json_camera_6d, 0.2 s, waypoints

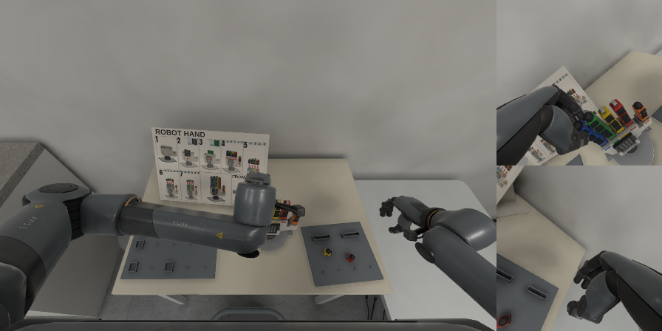R 424 166 657, 0 61 79, 1 -79 61, 33, tips 17 22 124, 26 71 125, 6 72 124, -13 40 67. L 36 99 619, 1 60 80, -5 80 -60, 19, tips 16 -29 123, 25 -65 124, 6 -64 124, -14 -43 56. Base. Head 0 53. Camera 800, 0 -61 -79
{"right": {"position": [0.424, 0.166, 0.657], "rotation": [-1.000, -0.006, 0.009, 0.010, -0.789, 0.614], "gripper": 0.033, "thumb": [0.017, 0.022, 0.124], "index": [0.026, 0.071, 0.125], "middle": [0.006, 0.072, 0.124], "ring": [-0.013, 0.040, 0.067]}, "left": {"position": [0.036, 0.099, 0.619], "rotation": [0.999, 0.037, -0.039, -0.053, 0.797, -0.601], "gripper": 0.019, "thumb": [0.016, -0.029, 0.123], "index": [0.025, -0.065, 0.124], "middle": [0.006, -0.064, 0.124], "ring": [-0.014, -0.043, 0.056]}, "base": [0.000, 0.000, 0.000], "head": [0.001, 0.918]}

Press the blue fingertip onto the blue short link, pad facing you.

{"right": {"position": [0.425, 0.167, 0.657], "rotation": [-1.000, -0.006, 0.009, 0.010, -0.789, 0.614], "gripper": 0.033, "thumb": [0.017, 0.022, 0.124], "index": [0.025, 0.071, 0.125], "middle": [0.006, 0.071, 0.124], "ring": [-0.013, 0.040, 0.067]}, "left": {"position": [0.036, 0.102, 0.624], "rotation": [0.999, 0.037, -0.038, -0.052, 0.797, -0.601], "gripper": 0.004, "thumb": [0.017, -0.040, 0.121], "index": [0.025, -0.060, 0.122], "middle": [0.006, -0.060, 0.122], "ring": [-0.013, -0.043, 0.056]}, "base": [0.000, 0.000, -0.001], "head": [0.006, 0.912]}
